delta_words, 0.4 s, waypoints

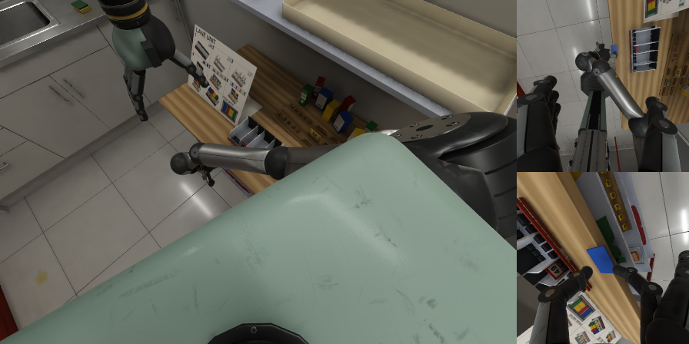R -171 782 387, 37 83 41, -82 50 -27, 29, tips 0 -25 145, 23 102 129, 0 22 146, -23 103 129. L -189 317 327, 0 100 0, 86 0 52, 126, tips 0 76 145, 23 -74 147, 0 -74 147, -23 -74 147. Base. Head -31 66. Camera 819, 0 91 40, 100 0 0

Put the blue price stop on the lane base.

R left 3 down 8 near 8 tipaway 2 ccw 24 tipright 18 close 9t500505498i500499501m500493498r500499500 L right 0 B500500500
